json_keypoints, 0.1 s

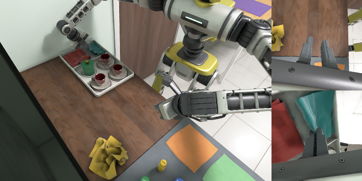R 252 -550 59, -55 9 -83, -82 13 55, 2. L 456 92 240, -20 -58 -79, -95 32 0, 19. Base. Camera 813 236 750, -53 -38 -76, -63 78 5
{"right": {"points": [318.1, -560.6, 159.1, 261.6, -551.5, 53.0, 243.2, -548.7, 65.4]}, "left": {"points": [480.0, 162.4, 334.6, 437.9, 98.4, 240.2, 474.8, 86.0, 240.1]}, "base": [0.0, 0.0, 0.000]}

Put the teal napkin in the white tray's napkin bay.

{"right": {"points": [331.8, -562.8, 149.5, 273.7, -553.7, 44.4, 256.9, -551.1, 55.9]}, "left": {"points": [480.1, 162.5, 334.8, 437.9, 98.5, 240.3, 474.8, 86.1, 240.3]}, "base": [-0.2, 0.0, 0.000]}
